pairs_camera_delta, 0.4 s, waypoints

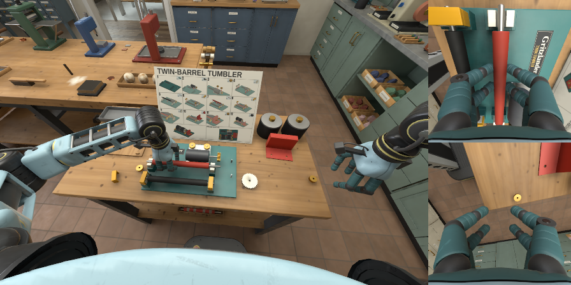R 361 97 431, 0 58 81, 29 -78 56, 35, tips 19 -26 131, 19 26 131, -19 26 131, -19 -26 131. L -162 77 584, 2 58 82, 8 -82 57, 16, tips 18 17 130, 19 -15 131, -19 -16 131, -19 16 131. Base. Camera 582, 0 -58 -81

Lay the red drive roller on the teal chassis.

R: position x=+0 y=+0 z=+0 grip=-1 thumb thumb_x=+0 thumb_y=+0 thumb_z=+0 index index_x=+0 index_y=+0 index_z=+0 middle middle_x=+0 middle_y=+0 middle_z=+0 ring ring_x=+0 ring_y=+0 ring_z=+0 | L: position x=+0 y=+6 z=+8 rotation rx=+0.0 ry=+0.1 rz=-0.1 grip=-15 thumb thumb_x=+0 thumb_y=-15 thumb_z=-6 index index_x=+0 index_y=+23 index_z=-12 middle middle_x=+0 middle_y=+25 middle_z=-12 ring ring_x=+0 ring_y=-23 ring_z=-10 | base forward=+0 left=+0 turn_left=+0.0
